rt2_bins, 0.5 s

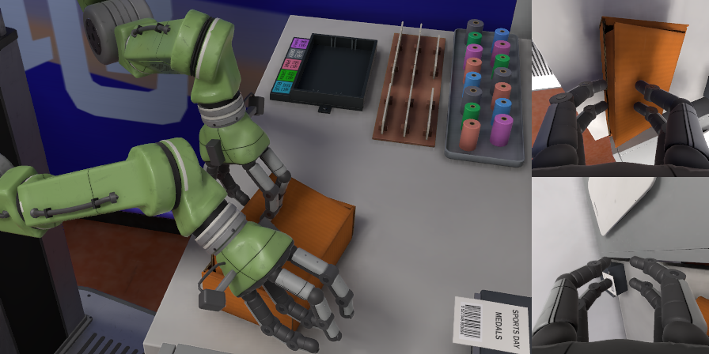R 621 -178 131, 82 -5 -57, -57 3 -82, 26, tips 18 -21 147, 18 21 146, -18 21 146, -18 -21 146. L 438 7 96, 27 -1 -96, 96 -5 27, 38, tips 18 28 145, 18 -26 145, -18 -27 146, -18 29 146. Base. Camera 794 -706 805, -33 70 -63, 91 42 -1

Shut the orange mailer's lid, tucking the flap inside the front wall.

0 133 135 126 128 126 129 202 128 128 128 128 128 128 128 128 128 128 128 128 115 129 112 130 159 128 173 128 126 128 128 131 128 128 132 128 128 127 129 128 128 128
